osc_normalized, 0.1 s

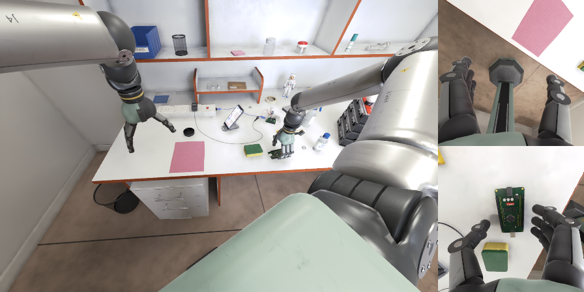R 395 -598 37, 1 0 -100, -96 28 -1, 74, tips 0 -48 145, 23 44 146, 0 44 146, -23 44 146. L 559 -36 292, 0 0 -100, 0 -100 0, 126, tips 0 76 145, 23 -74 147, 0 -74 147, -23 -74 147. Base. Camera 122 -45 650, 57 -35 -74, -52 -85 0

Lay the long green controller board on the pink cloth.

[-0.002, 0.001, -0.015, 0.000, 0.000, 0.000, -0.18, 0.000, 0.000, 0.000, 0.000, 0.000, 0.000, 0.000, 0.000, 0.000, 0.000, 0.000, 0.000, 0.000, 0.000, 0.000, 0.000, 0.000, 0.000, -1.00, 0.000, 0.000, 0.000, 0.000, 0.000, 0.000, 0.000, 0.000, 0.000, 0.000, 0.000, 0.000, 0.000, 0.000, 0.000]
